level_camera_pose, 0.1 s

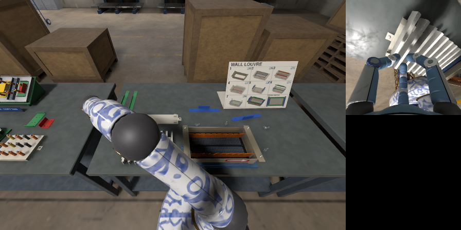R -251 589 348, 20 98 -1, 98 -20 0, 16, tips 0 -16 146, 14 8 147, -14 8 147. Base. Head 0 49. Camera 1547, 0 75 66, 100 0 0
R437647337520598499598480500016t500500500i500500500m500500500 B500500500 E500500

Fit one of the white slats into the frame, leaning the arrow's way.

R437650338520598499598480500022t500496500i504502500m496502500
